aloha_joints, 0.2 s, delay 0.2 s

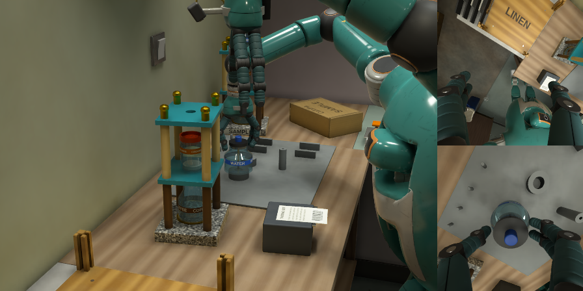R joints 81 110 -83 106 -77 71 -1, 365 -513 112, -1 -1 -100, -97 -23 1, 64, tips 0 -41 146, 12 40 147, -12 40 146. L joints 138 56 -85 62 -61 115 -48, 492 187 468, 0 0 -100, 0 -100 0, 126, tips 0 75 145, 12 -74 147, -12 -74 147. Torso joints 462. Base. Camera 671 1088 703, -14 -93 -34, -99 16 -1
[2.401, 0.969, -1.486, 1.090, -1.057, 2.010, -0.845, 1.00, 0.000, 0.075, 0.145, 0.012, -0.074, 0.147, -0.012, -0.074, 0.147, 1.406, 1.915, -1.447, 1.849, -1.340, 1.241, -0.010, 0.51, 0.000, -0.041, 0.146, 0.012, 0.040, 0.147, -0.012, 0.040, 0.146, 0.462, 0.000, 0.000, 0.000]

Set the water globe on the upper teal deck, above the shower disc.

[2.401, 0.969, -1.486, 1.090, -1.056, 2.010, -0.845, 1.00, 0.000, 0.075, 0.145, 0.012, -0.074, 0.147, -0.012, -0.074, 0.147, 1.406, 1.916, -1.446, 1.851, -1.340, 1.240, -0.009, 0.39, 0.000, -0.033, 0.146, 0.012, 0.031, 0.147, -0.012, 0.032, 0.146, 0.462, 0.000, 0.000, 0.000]
